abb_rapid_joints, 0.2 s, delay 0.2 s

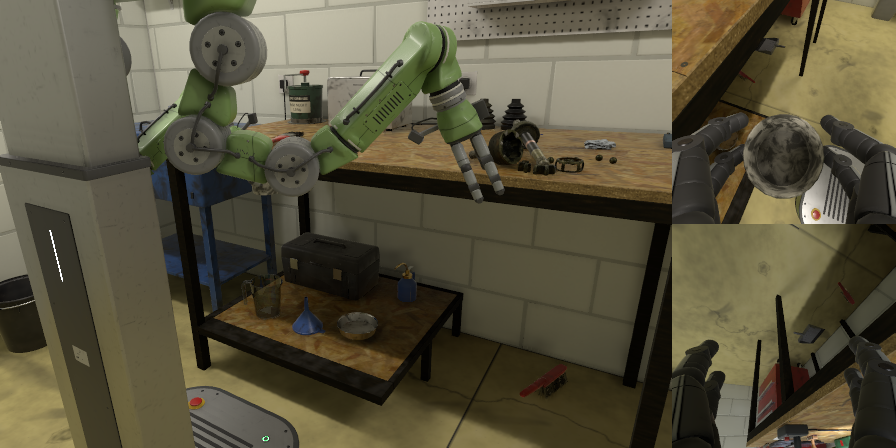R joints 57 -25 87 74 124 143 43, 322 -566 729, 23 -35 -91, 90 42 7, 126, tips 18 -74 147, 18 74 147, -18 74 147, -18 -74 147. L joints -10 -51 69 106 78 -118 83, 368 -10 672, 24 -67 -71, -94 -33 0, 72, tips 18 44 147, 18 -44 147, -18 -44 146, -18 44 147. Torso joints 579. Camera -532 -799 942, 79 52 -33, 54 -84 -3
T_ROB_R: MoveAbsJ [57.0,-24.9,86.5,74.0,123.9,143.2,42.6], vmax, fine, tool0;
T_ROB_R: g_MoveTo 126.1;
T_ROB_R: Set_thumb [18.4,-73.9,146.7];
T_ROB_R: Set_index [18.4,73.7,146.7];
T_ROB_R: Set_middle [-18.4,73.7,146.7];
T_ROB_R: Set_ring [-18.4,-73.7,146.7];
T_ROB_L: MoveAbsJ [-9.8,-50.6,68.7,105.7,78.1,-118.0,82.9], vmax, fine, tool0;
T_ROB_L: g_MoveTo 72.0;
T_ROB_L: Set_thumb [18.4,44.1,146.8];
T_ROB_L: Set_index [18.4,-43.9,146.8];
T_ROB_L: Set_middle [-18.4,-44.2,146.5];
T_ROB_L: Set_ring [-18.4,44.3,146.6];
Set_torso [579.4];

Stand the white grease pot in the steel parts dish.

T_ROB_R: MoveAbsJ [56.9,-24.9,87.2,73.5,123.4,143.8,42.1], vmax, fine, tool0;
T_ROB_R: Set_thumb [18.4,-73.8,146.7];
T_ROB_R: Set_ring [-18.4,-73.6,146.7];
T_ROB_L: MoveAbsJ [-10.0,-50.5,69.3,105.6,78.4,-118.6,83.6], vmax, fine, tool0;
T_ROB_L: g_MoveTo 72.3;
T_ROB_L: Set_thumb [18.4,43.9,146.8];
T_ROB_L: Set_index [18.4,-43.7,146.8];
T_ROB_L: Set_middle [-18.4,-40.2,146.2];
T_ROB_L: Set_ring [-18.4,40.4,146.3];
Set_torso [533.9];
